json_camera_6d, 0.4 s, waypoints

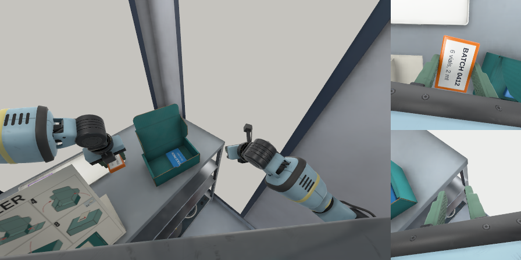R 163 84 622, -14 6 99, 98 -14 15, 32. L -321 122 550, -15 57 81, 81 -39 43, 54. Base. Head -5 42. Camera 599, 0 -74 -67
{"right": {"position": [0.163, 0.084, 0.622], "rotation": [-0.144, -0.989, 0.037, 0.979, -0.137, 0.151], "gripper": 0.032}, "left": {"position": [-0.321, 0.122, 0.550], "rotation": [-0.560, -0.723, 0.404, 0.814, -0.390, 0.430], "gripper": 0.054}, "base": [0.000, 0.000, 0.000], "head": [-0.086, 0.734]}

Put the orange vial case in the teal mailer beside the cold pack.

{"right": {"position": [0.163, 0.084, 0.622], "rotation": [-0.144, -0.989, 0.037, 0.979, -0.137, 0.151], "gripper": 0.032}, "left": {"position": [-0.239, 0.152, 0.520], "rotation": [-0.533, -0.732, 0.424, 0.834, -0.372, 0.406], "gripper": 0.052}, "base": [0.000, 0.000, 0.000], "head": [-0.085, 0.734]}
